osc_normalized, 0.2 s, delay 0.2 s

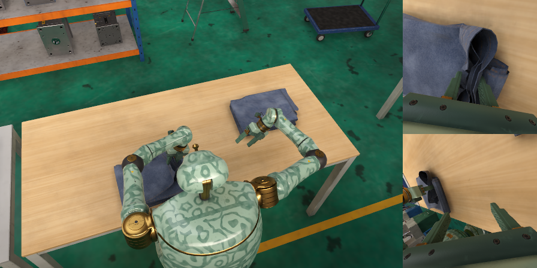R 457 -349 132, 1 64 -76, 0 -76 -64, 85. L 509 18 49, 0 32 -95, 1 -95 -32, 34. Base. Camera -383 193 1437, 58 -21 -79, -32 -95 2

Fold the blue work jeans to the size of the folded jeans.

[0.000, 0.000, 0.000, 0.000, 0.000, 0.000, -0.54, 0.002, -0.038, -0.001, -0.110, -0.007, 0.000, -0.13, 0.000, 0.000, 0.000]
